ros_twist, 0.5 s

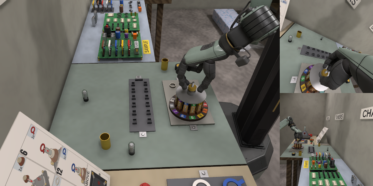R 345 388 111, 1 0 -100, 95 -32 0, 30, tips 21 31 148, 31 80 150, 8 80 150, -13 48 80. Camera 454 967 572, 9 -74 -66, -99 -12 1

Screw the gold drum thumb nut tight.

twist: {linear: {x: 0.000, y: -0.005, z: -0.002}, angular: {x: 0.00, y: 0.00, z: 0.70}}
gripper: {position: 0.028}
thumb: {thumb_x: -0.002, thumb_y: 0.001, thumb_z: 0.000}
index: {index_x: 0.000, index_y: 0.000, index_z: 0.000}
middle: {middle_x: 0.000, middle_y: 0.000, middle_z: 0.000}
ring: {ring_x: 0.000, ring_y: 0.000, ring_z: 0.000}
